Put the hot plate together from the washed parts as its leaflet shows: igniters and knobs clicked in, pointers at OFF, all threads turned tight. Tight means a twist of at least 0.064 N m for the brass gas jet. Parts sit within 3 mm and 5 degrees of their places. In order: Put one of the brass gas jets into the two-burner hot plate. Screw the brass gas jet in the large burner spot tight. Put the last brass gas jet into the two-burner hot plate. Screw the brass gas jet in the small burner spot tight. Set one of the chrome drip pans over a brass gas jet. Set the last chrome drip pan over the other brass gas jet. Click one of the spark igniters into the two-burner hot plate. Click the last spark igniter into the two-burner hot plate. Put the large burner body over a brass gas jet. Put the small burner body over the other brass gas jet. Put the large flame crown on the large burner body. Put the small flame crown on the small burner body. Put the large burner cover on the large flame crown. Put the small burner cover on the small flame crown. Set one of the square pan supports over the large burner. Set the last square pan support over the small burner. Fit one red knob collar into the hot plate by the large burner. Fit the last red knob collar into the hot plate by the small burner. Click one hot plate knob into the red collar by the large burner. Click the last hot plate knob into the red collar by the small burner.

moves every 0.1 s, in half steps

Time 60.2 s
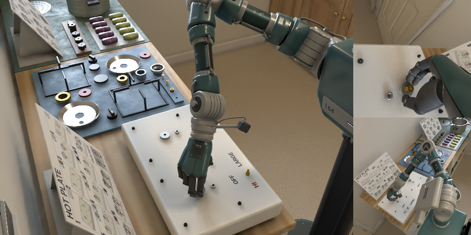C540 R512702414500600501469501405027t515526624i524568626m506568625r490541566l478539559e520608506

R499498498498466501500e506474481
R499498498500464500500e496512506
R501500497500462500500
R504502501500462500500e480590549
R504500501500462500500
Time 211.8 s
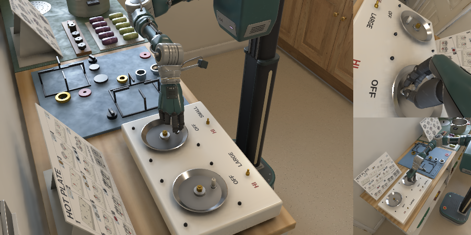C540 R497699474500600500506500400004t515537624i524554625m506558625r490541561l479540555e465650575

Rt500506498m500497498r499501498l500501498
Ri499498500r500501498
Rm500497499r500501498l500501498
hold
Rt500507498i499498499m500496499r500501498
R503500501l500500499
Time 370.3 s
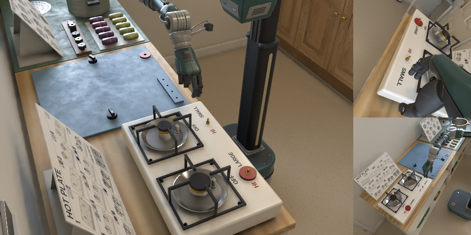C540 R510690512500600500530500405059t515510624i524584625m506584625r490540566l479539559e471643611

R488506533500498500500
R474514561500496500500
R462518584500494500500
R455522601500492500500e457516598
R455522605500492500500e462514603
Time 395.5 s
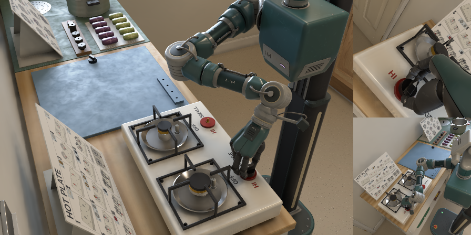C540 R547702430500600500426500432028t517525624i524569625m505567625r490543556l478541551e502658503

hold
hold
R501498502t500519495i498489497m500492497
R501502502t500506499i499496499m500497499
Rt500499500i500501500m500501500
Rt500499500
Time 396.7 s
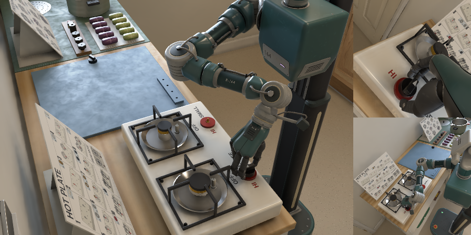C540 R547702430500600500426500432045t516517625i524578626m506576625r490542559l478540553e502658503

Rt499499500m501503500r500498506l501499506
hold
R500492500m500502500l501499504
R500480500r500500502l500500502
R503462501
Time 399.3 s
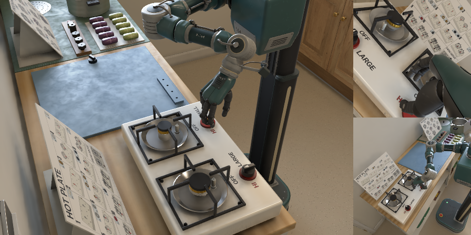C540 R527689474500600500426500432047t515516625i524578626m506578625r490540566l478539559e482643541

B499444500
B499449500
B500455500
B500463500
B500472500
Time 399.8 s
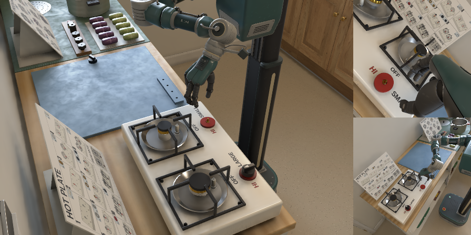C540 R516689496500600500426500432047t515516625i524578626m506578625r490540566l478539559e471643565

B499481500
hold
hold
hold
hold
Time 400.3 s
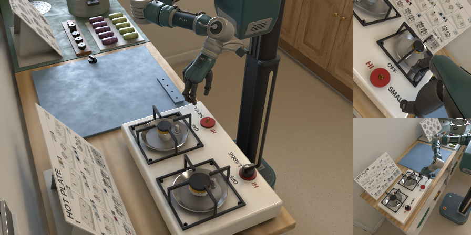C540 R516689498500600500426500432047t515516625i524578626m506578625r490540566l478539559e470643569

hold
hold
hold
hold
R491502511500498500500
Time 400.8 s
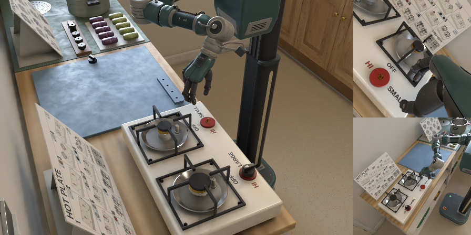C540 R515689499500600500426500432047t515516625i524578626m506578625r490540566l478539559e470643569

R477504526500496500500
R453508549500492500500
R436512567500490500500
R423514580500488500500e439500615
R418514584500488500500
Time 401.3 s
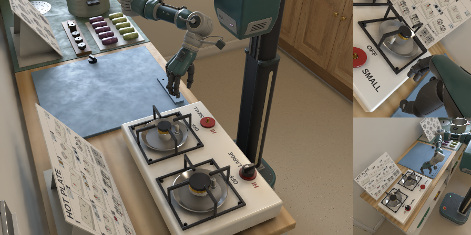C540 R500692514500600500433500426047t515516625i524578626m506578625r490540566l478539559e458644588

R416514582500486500500
R412514577500486500500
R407514570500486500500e480496643
R407516569502488499500
R410514572500488500500
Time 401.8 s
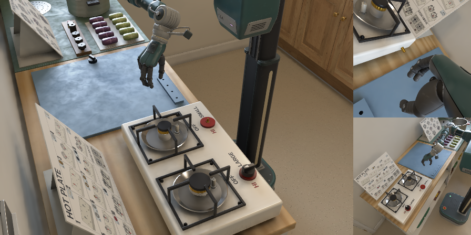C540 R475696534500600500442500419047t515516625i524578626m506578625r490540566l478539559e450644624

R416514576500488500500
R422514584500488500500e527494632
R426514589500488500500e536488629
R429514593500486500500e545488624
R432516594500486500500e550488608
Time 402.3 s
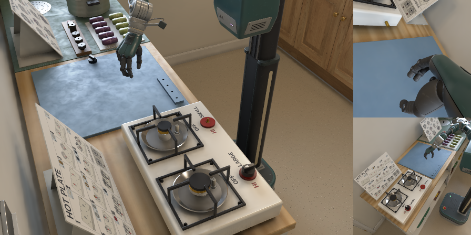C540 R454700557500600500452500412047t515516625i524578626m506578625r490540566l478539559e458643658

R429514591500488500500
R424514588500488500500
R421514585500486500500
R418514584500486500500
R417514582500486500500
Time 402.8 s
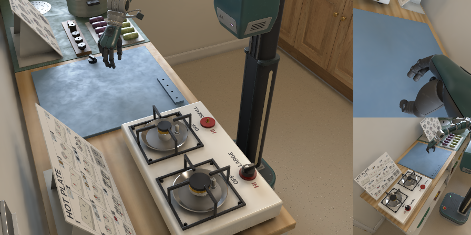C540 R432704580501600500463500407047t515516625i524578626m506578625r490540566l478539559e469641677

R417514582501486502500
R418514584501486502500
R418514584501486502500
R423512580500486500500
R431512571501488502500e491504490
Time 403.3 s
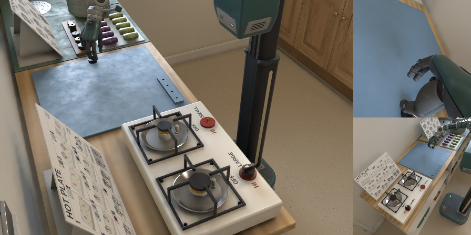C540 R410708602501600500475500403047t515516625i524578626m506578625r490540566l478539559e472643681

R448508553501490502500
R467504534
R486502515
hold
hold
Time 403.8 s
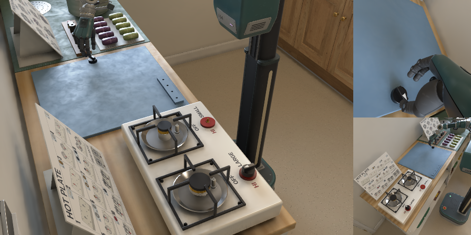C540 R404709608500600500478500402047t515516625i524578626m506578625r490540566l478539559e471644679

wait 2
R504498499
R505498496
hold
R503498497
hold
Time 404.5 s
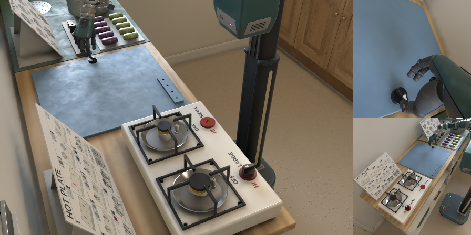C540 R404709607500600500478500403047t515516625i524578626m506578625r490540566l478539559e471644679

hold
R503500501
R502506506
R501516508
R501524508
R501532504
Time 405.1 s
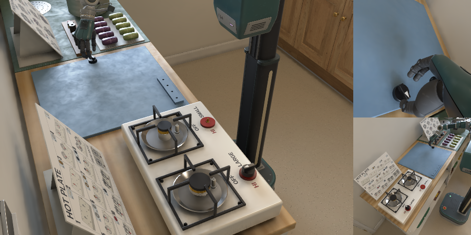C540 R403712609500600500478500403047t515516625i524578626m506578625r490540566l478539559e471645679

R503538501
R504530499
R504520499t500503500i500497500m500497500
R504508499t500505500i500494500m500495500
R504504499t500505500m500495500
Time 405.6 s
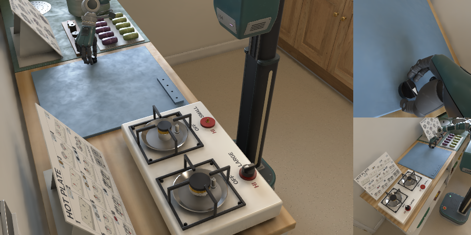C540 R403719609500600500478500403042t515518625i524575626m506575625r490540566l478539559e470647678

Rt500505500i500494500m500495500
Rt500504500i500494500m500495500
Rt500504500i500494500m500495500
Rt499500500i499499500m500495500
Rt500502500i499498500m500499500
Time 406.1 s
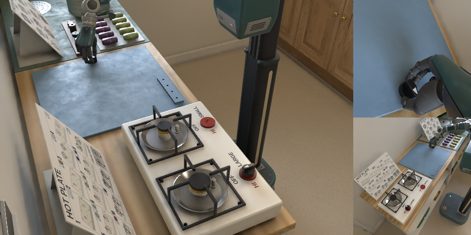C540 R403719609500600500478500403032t515522625i524568626m506568626r490540566l478539559e470647678

Rt500510498i499495499m500497499r500500499l501500499
Rt501518496i499491498m500495498r500500497l501500497
R504490499500498500500t501520495i499490497m500493497
R508478493t502520495i499489497m499491497r500500497l501500497
R522466478500494500500i499489497r500500497l500500498
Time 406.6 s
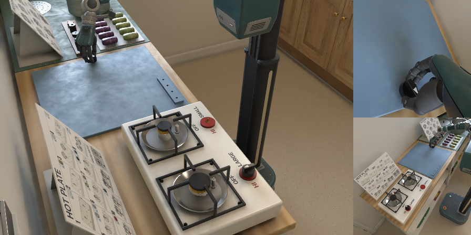C540 R404717609500600500479500402029t515524624i524567626m506568625r490540563l479539556e471647678

R539464460500490500500t502520495l500500498
R558468439500484500500i498489497m500490497r500500497l500500498e497486499
R574476423500480500500t502521494l500501498
R581480414500478500500r500501497l500501498
R585482411500476500500i498489497m500490496l500501498
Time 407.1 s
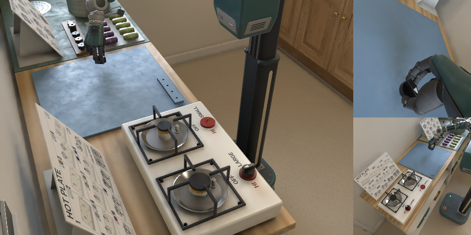C540 R419710593500600500493500400028t515524624i524567626m506568625r490540559l479540553e470644678

R585480411500476500500
R585480411499476498500r499501499l500501499e475494468
R585480411497476499500e474494464
R585482411500476500500e468496454
R585484413500478500500r500501499l500501499e469500449
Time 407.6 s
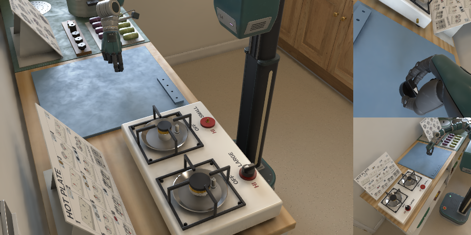C540 R441706570500600500515500401028t515524624i524567626m506568625r490541557l478541552e463643668

R585482413500478500500e466496442
R585480411499476498500
R585482411499476498500
R583482412498478501500
R583482414498478501500
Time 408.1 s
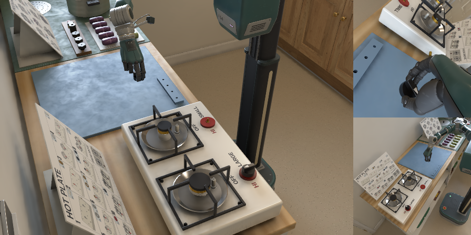C540 R463701547500600500535500406028t515524624i524567626m506568625r490542556l478542551e454642649

R585482413500476500500e476494407
R585482411500476500500e481492397
R585482411500476500500e487490395
R585484413500478500500
R583482414500478500500
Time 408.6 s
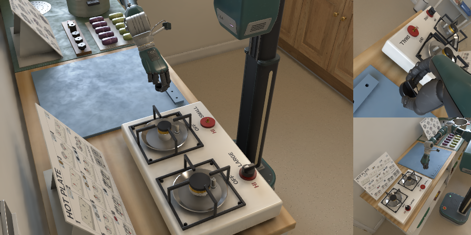C540 R485697524500600501554501416028t515524624i524567626m506568625r490542556l478542551e450640622

R583480412498476501500
R585482411498476501500e519498386
R585484413498478501500e527496390
R585488413497478499500e537500387
R583494414499476498500
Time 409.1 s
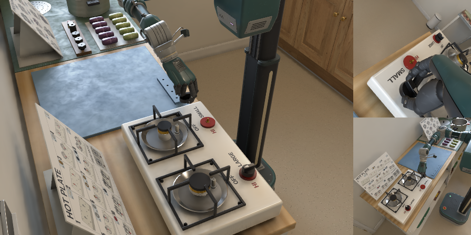C540 R506693501500600500571500430028t515524624i524567626m506568625r490542556l478542551e456640592

R578496418500478500500
R574500423498480501500
R557508443498486501500
R537506465498490501500e531504458
R517502486
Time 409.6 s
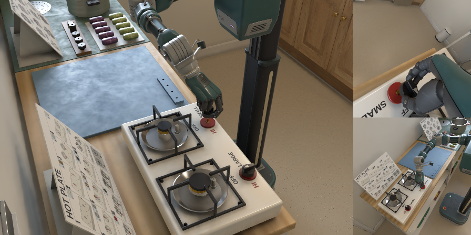C540 R523693484500600501581500442028t515524624i524567626m506568625r490542556l478542551e468643571

hold
hold
hold
hold
R501500502
R499500503
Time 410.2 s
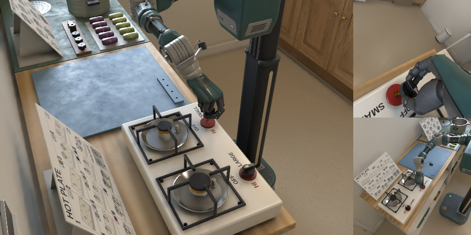C540 R523693484500600500582500442028t515524624i524567626m506568625r490542556l478542551e469643570

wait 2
R503500501
hold
R503502503
R502504506500498500500
R501510508
R501516510500498500500
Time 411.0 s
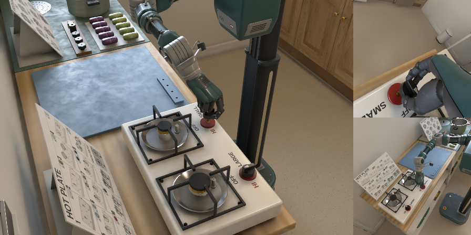C540 R523695485500600500582500443028t515524624i524567626m506568625r490542556l478542551e468644571

R501520510500498500500
R502520506
R501516502
R503512501
R503506501
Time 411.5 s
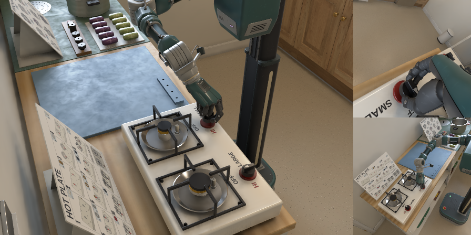C540 R523699486500600500583500444028t515524624i524567626m506568625r490542556l478542551e468647571

hold
hold
R503504501t503525492i498487496m500488495r500501500
R503508501t503526492i498486496m500487495
R501512502
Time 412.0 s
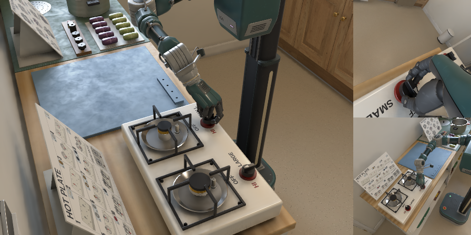C540 R523701486500600500583500444028t515524624i524566626m506568625r490543556l478542551e468647571

R501514502
R503516501t502527492
R503520501e504522501
R503522501e505530503
R501524502e505532503
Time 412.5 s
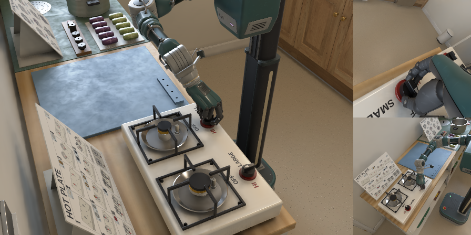C540 R523702486500600499582499443028t515524624i524566625m506567625r490543556l478542551e469650572

hold
R501522502
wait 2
R503514501
R503506501
R503498501
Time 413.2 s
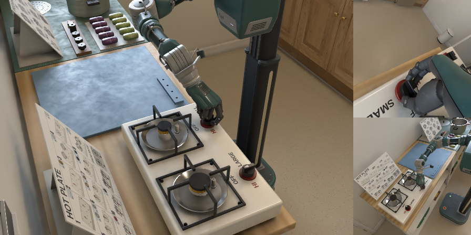C540 R523702486500600500582500443028t515524624i524566625m506567625r490543556l478542551e469652572

R503492501
R503492501
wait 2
R503498501t501514497i499493498m500494498
R503500501t500499500i500499500m500499500
R503502501i500501500m500501500
Rt500499500i500502500m500502500
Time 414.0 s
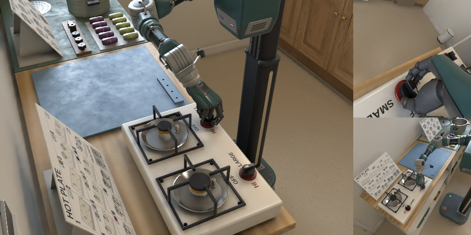C540 R523702485500600500583500443032t515521625i525567626m506569625r490543556l478542551e469651572

R501500504t500499500i500503500m500502500
Rt500498500i500503500m500503500
R499498503t500493500i500509500m500508500r500499502l500498503
Rt500494500i499508500r500498506l500499503
R501500502t500497500r500499505l500499503
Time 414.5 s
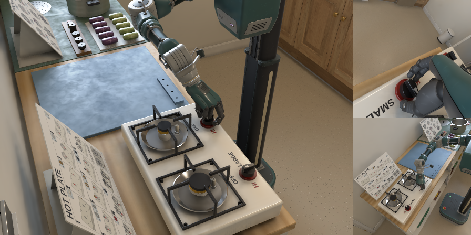C540 R522701486500600500583500444046t515516625i524577626m506577625r490541560l478541553e468651572

Rr500499503l501498504
Rr500500502
Rr500500502l501499503
R503494501r500500502
R503482501r500500502l500500502
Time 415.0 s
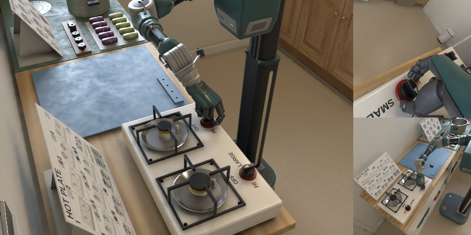C540 R523701486500600500583500444047t515516625i524578626m506578625r490541564l479539558e468651572

R502460499r500500502
R500438500l500500502
R503422501r500499501
R503412501r500499501e495432497
R503408501e499424496
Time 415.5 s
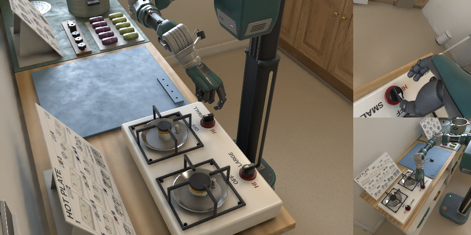C540 R523683486500600500583500444047t515516625i524578626m506578625r490540566l478539560e467641572

R500408500e503418501
R502422499e506432500
R503444501e506456500
R503466501e504470501
R501488502
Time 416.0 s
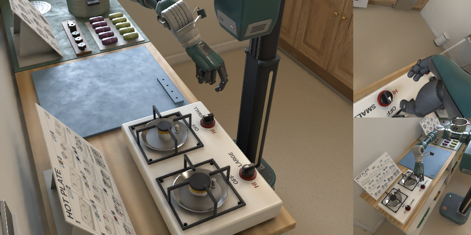C540 R523667486500600500583500444047t515516625i524578626m506578625r490540566l478539560e469626572

hold
hold
hold
R503498501
hold
hold
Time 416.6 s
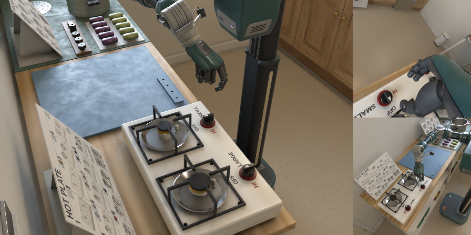C540 R523667486500600500583500444047t515516625i524578626m506578625r490540566l478539560e469625572

hold
hold
hold
hold
hold
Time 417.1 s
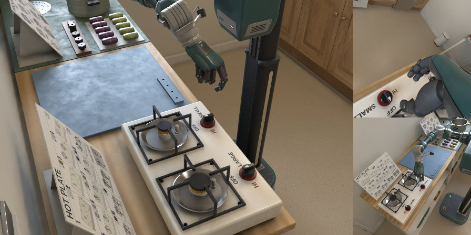C540 R523667486500600500583500444047t515516625i524578626m506578625r490540566l478539560e469625572

hold
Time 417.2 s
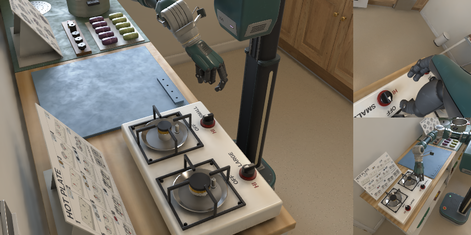C540 R523667486500600500583500444047t515516625i524578626m506578625r490540566l478539560e469625572

hold
hold
hold
hold
hold
hold
hold
hold
hold
hold
hold
hold
hold
hold
hold
hold
hold
hold
R503500501
done
